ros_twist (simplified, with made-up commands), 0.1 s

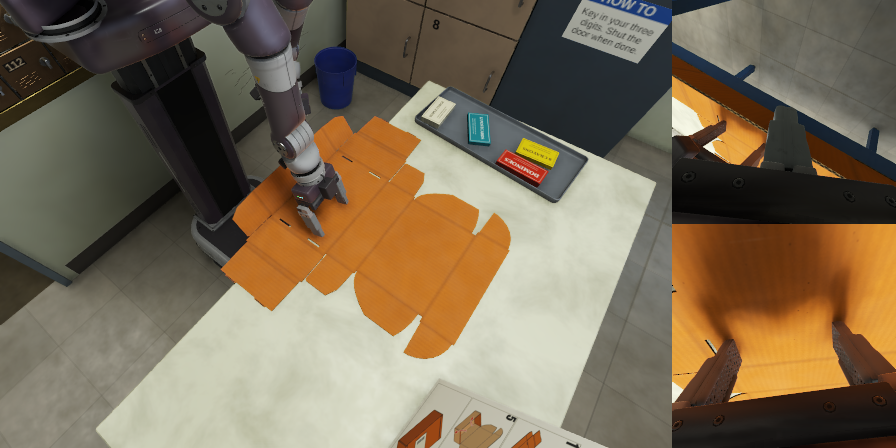R 474 -47 819, 35 3 -94, -9 100 0, 93. L 297 42 853, 40 -39 -83, -1 91 -43, 0. Base. Camera 758 -379 1519, -32 39 -86, 79 61 -1

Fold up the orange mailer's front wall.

right_twist: {linear: {x: 0.000, y: 0.000, z: 0.000}, angular: {x: 0.00, y: 0.00, z: 0.00}}
right_gripper: {position: 0.094}
left_twist: {linear: {x: 0.066, y: -0.019, z: 0.029}, angular: {x: 0.06, y: -0.11, z: 0.07}}
left_gripper: {position: 0.000}
cmd_vel: {linear: {x: 0.000, y: 0.000}, angular: {z: 0.00}}
